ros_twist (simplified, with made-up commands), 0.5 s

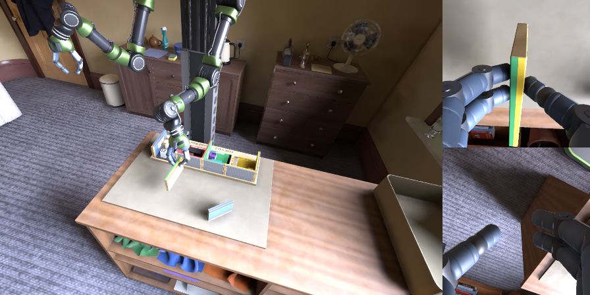R 490 -423 378, 0 0 -100, -56 83 0, 30, tips 0 -24 146, 12 23 146, -12 23 147. L 671 190 150, 17 -7 -98, 9 99 -5, 7, tips 0 13 145, 12 -11 146, -12 -10 146. Base. Camera 1223 496 825, -72 -15 -68, -28 96 8

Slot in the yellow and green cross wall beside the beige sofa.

right_twist: {linear: {x: -0.001, y: 0.000, z: 0.000}, angular: {x: 0.00, y: 0.00, z: 0.00}}
right_gripper: {position: 0.029}
right_thumb: {thumb_x: 0.000, thumb_y: 0.000, thumb_z: 0.000}
right_index: {index_x: 0.000, index_y: 0.000, index_z: 0.000}
right_middle: {middle_x: 0.000, middle_y: 0.000, middle_z: 0.000}
left_twist: {linear: {x: -0.189, y: 0.158, z: 0.097}, angular: {x: -0.01, y: -0.04, z: 0.06}}
left_gripper: {position: 0.000}
left_thumb: {thumb_x: 0.000, thumb_y: 0.000, thumb_z: 0.000}
left_index: {index_x: 0.000, index_y: 0.000, index_z: 0.000}
left_middle: {middle_x: 0.000, middle_y: 0.000, middle_z: 0.000}
cmd_vel: {linear: {x: 0.000, y: 0.000}, angular: {z: 0.000}}
